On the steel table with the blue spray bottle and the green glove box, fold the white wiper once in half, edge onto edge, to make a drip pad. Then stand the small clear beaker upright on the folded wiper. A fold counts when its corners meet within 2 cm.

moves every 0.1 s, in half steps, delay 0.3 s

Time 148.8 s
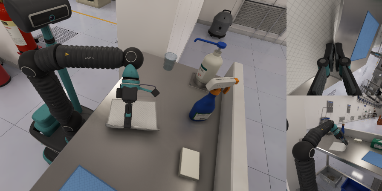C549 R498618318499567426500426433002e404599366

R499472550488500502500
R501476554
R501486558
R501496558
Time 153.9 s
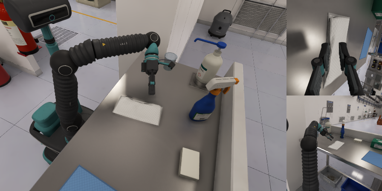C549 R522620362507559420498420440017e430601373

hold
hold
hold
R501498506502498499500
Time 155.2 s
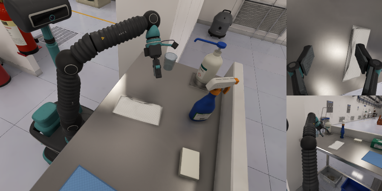C549 R528612381524580445497444417074e433602376

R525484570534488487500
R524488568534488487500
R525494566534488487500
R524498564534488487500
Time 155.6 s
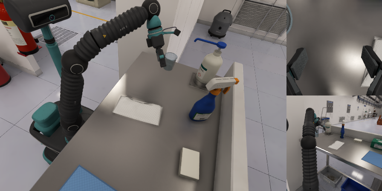C549 R534607397535588468501466406096e437603378

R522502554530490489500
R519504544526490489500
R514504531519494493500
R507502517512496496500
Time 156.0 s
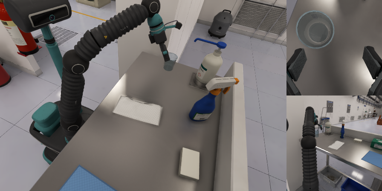C549 R539606411545589493506489401096e438603379

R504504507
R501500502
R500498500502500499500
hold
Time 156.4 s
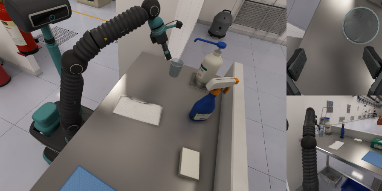C549 R542607417549587505510500401096e437603378

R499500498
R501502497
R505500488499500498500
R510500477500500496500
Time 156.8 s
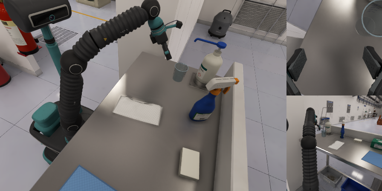C549 R542607417550587506510501401096e437603378

R520502456502500490500
R530504437502500487500
R534502426502500486500
R533502429500500487500
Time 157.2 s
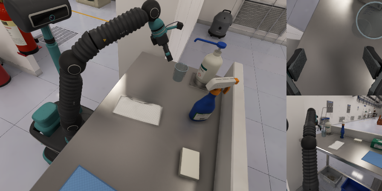C549 R543607414551586506510500401096e436602377

R524500447501500488500
R516502467
R508502485
R502500495
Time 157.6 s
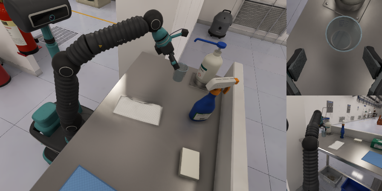C549 R550608399559580507511500401096e431601372

hold
hold
R504506500
R512514501
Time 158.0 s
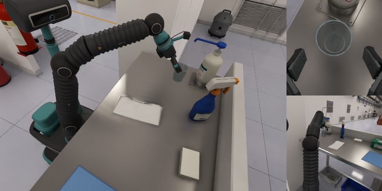C549 R552608396561579507511500401096e431601371

R522526502
R527534504500500500494
R531538504
R529536503499500498492
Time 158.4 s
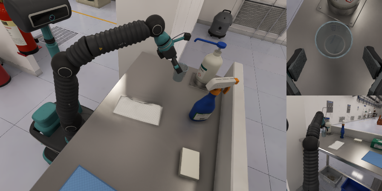C549 R553610396561579507511500401096e431601371

R522528502
R514518502
R506508499
R502504499
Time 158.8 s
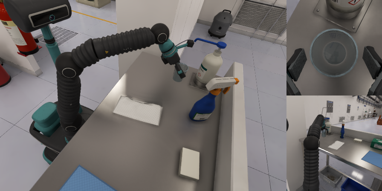C549 R559618397561579506511500401095e435602371

hold
R498500501500500500475
hold
hold
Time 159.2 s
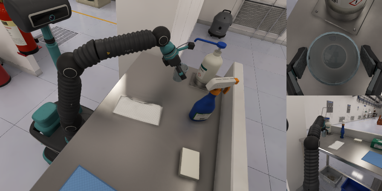C549 R561619397561579506511500401088e436602372

hold
R502498499
R502494499500500500496
R500488500
R498478501
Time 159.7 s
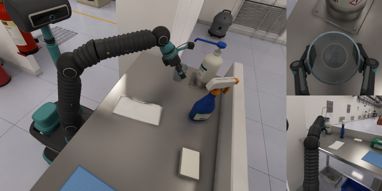C549 R561619397561579506511500401066e435602372

R500472500
R500476500
R499484498
R500490500
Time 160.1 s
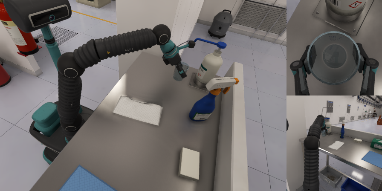C549 R561616397561579506511500401066e437602372

hold
R500500500
hold
R499500498
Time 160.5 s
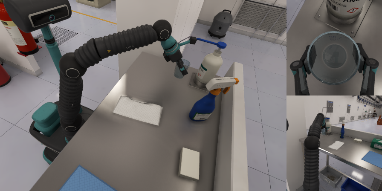C549 R561613397561579506511500401066e438602372

R494496492
R484490483500502500500
R470484468500504500500
R454484452500506500500
R439486435500508500500
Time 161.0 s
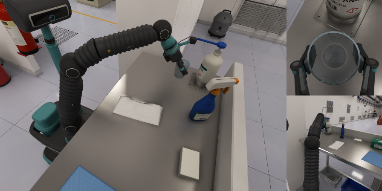C549 R560613396561579506511500401066e437602372

R432492425501510502500
R427496421501510502500
R426498419500510500500
R426498419498510501500
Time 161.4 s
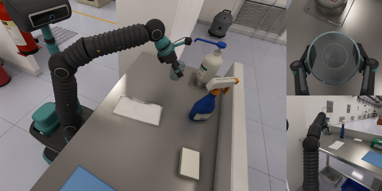C549 R551610387562579504507500400066e427600368

R426500419498510501500
R427500421499510503500
R424498420498510501500
R427500421500508500500
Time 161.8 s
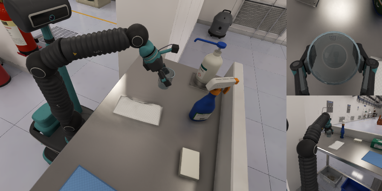C549 R536609370562579500500500400066e410599365

R428502423500508500500
R441514434499508503500
R453524450499508503500
R475534470
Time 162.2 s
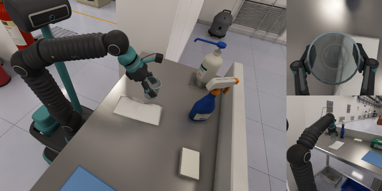C549 R519609353562578496493501400066e395600368

R490536489
R500532500
R501520502
R500508500
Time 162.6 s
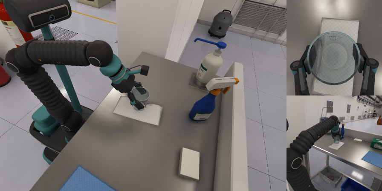C549 R509614342561579493489501401066e387602373

R500502500
hold
hold
hold
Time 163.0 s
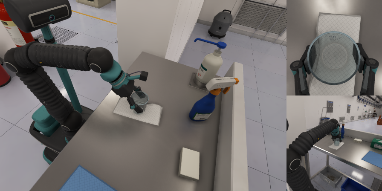C549 R509619342561579493488500401066e386602373

hold
R500500500500500500520
hold
hold
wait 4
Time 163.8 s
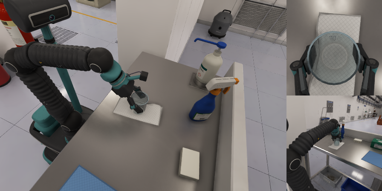C549 R509619342561579493488500401069e386602373

hold
R497496499
R491490500
R483478502500500500505
R472462503
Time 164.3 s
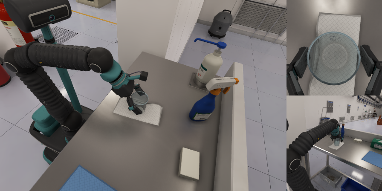C549 R509619342561579493488500401086e386602373

R463452503500500500509
R459448503
R463454503500500500506
R475468504
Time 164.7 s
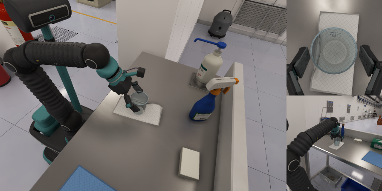C549 R506615342561579493488500401086e384602374

R488482502
hold
hold
hold
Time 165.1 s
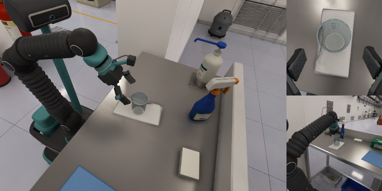C549 R498605343561579493488500401096e382603376

hold
hold
hold
hold
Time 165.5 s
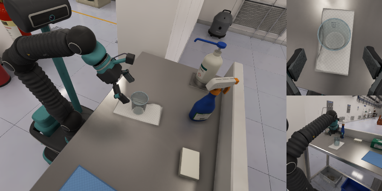C549 R498604343561579493488500401096e382603376

hold
hold
hold
hold
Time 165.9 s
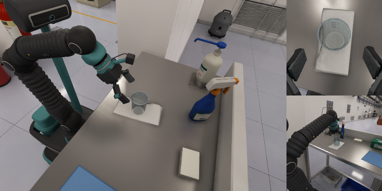C549 R498604343561579493488500401096e382603376

hold
hold
hold
hold
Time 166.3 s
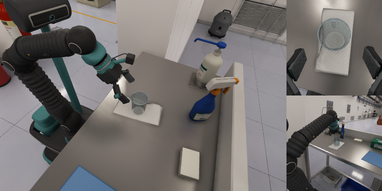C549 R498604343561579493488500401096e382603376

done
